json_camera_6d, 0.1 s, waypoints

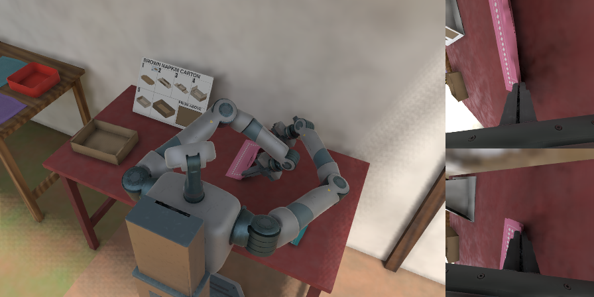R 193 -24 1924, -67 27 69, 61 72 31, 2. L 103 118 1778, -67 28 69, 62 72 32, 2. Base. Camera 2158, 2 -71 -70
{"right": {"position": [0.193, -0.024, 1.924], "rotation": [0.410, -0.633, 0.657, 0.614, 0.724, 0.314], "gripper": 0.002}, "left": {"position": [0.103, 0.118, 1.778], "rotation": [0.407, -0.638, 0.654, 0.619, 0.719, 0.317], "gripper": 0.002}, "base": [0.000, 0.000, 0.000]}

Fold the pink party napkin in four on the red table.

{"right": {"position": [0.191, -0.025, 1.924], "rotation": [0.411, -0.634, 0.656, 0.617, 0.723, 0.312], "gripper": 0.000}, "left": {"position": [0.102, 0.116, 1.779], "rotation": [0.406, -0.643, 0.649, 0.625, 0.714, 0.316], "gripper": 0.000}, "base": [0.000, 0.000, 0.000]}
